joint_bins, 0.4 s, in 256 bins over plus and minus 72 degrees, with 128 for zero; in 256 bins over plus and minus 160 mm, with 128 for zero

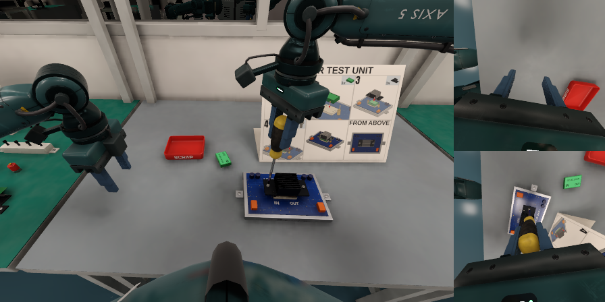R joints 119 33 -102 106 -65 88 -46, 409 -108 1012, 0 0 -100, 90 43 0, 29. L joints 79 61 -70 121 -89 101 -34, 384 250 918, 0 -1 -100, 100 -4 0, 56. Torso joints 316. Base. Head 0 43. Camera 112 0 1249, 73 0 -68, 0 -100 0

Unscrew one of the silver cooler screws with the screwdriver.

139 125 115 127 136 119 213 0 128 128 128 128 128 128 128 130 127 128 128 128 128 128
